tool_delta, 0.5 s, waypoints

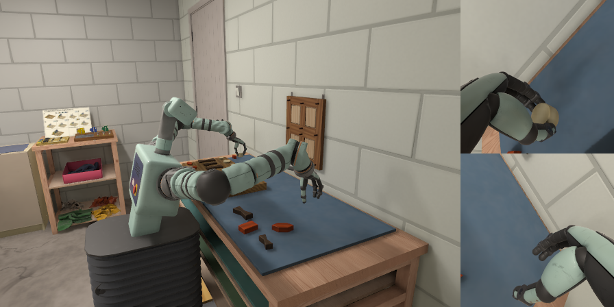R 260 418 925, 2 100 -4, 78 1 63, 50, tips 13 8 104, 17 70 106, 4 71 105. L 48 490 1764, 0 100 0, -92 0 -39, 26, tips 13 -20 104, 18 -59 105, 3 -59 105. Base. Camera 568, -1 27 96, 100 3 0

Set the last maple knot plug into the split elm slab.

R499500500500500500499t500500500i500500500 L612530488500500500485t502482495i500514496m501506498 B500500500
